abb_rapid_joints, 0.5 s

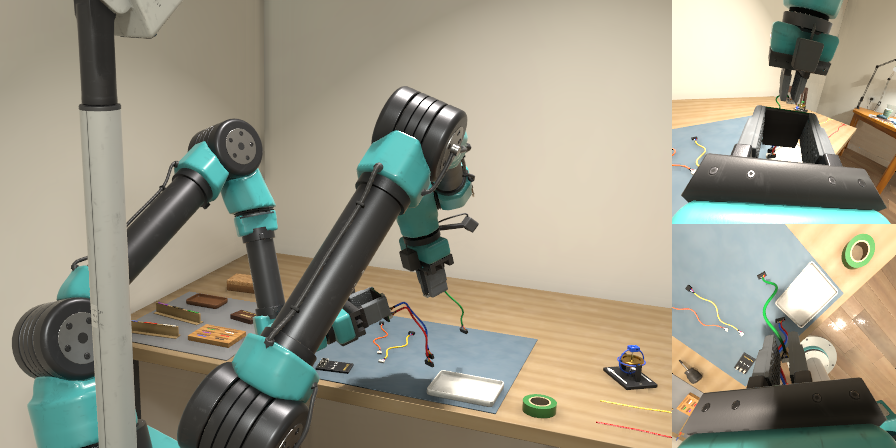R joints -17 40 88 141 -51 57, 652 -52 205, 27 -11 -96, -32 -95 2, 14. L joints -4 52 132 154 102 -20, 554 10 182, 86 -41 30, -43 -90 0, 44. Camera -665 -972 739, 72 64 -25, 67 -74 1
T_ROB_R: MoveAbsJ [-16.5,39.6,87.6,140.6,-50.8,56.9], vmax, fine, tool0;
T_ROB_R: g_MoveTo 13.7;
T_ROB_L: MoveAbsJ [-3.6,52.5,132.0,153.7,102.1,-20.3], vmax, fine, tool0;
T_ROB_L: g_MoveTo 43.7;

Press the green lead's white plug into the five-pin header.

T_ROB_R: MoveAbsJ [-22.2,36.9,96.5,134.6,-49.5,75.4], vmax, fine, tool0;
T_ROB_R: g_MoveTo 0.2;
T_ROB_L: g_MoveTo 33.8;
